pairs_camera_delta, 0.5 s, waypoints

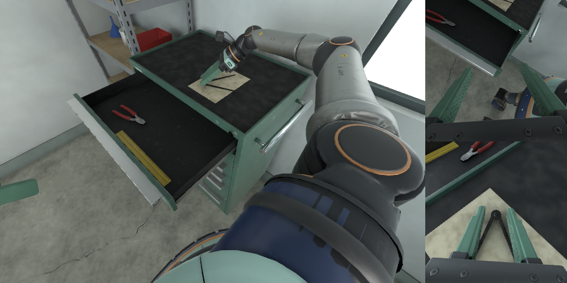R -35 -243 703, -74 41 54, 2 -78 62, 36. L -241 53 205, 38 -12 92, 92 -5 -39, 80. Camera 535, 0 -61 -79

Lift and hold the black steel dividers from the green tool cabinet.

R: position x=-3 y=+2 z=+4 rotation rx=+0.4 ry=+0.2 rz=-0.1 | L: position x=+0 y=+0 z=+0
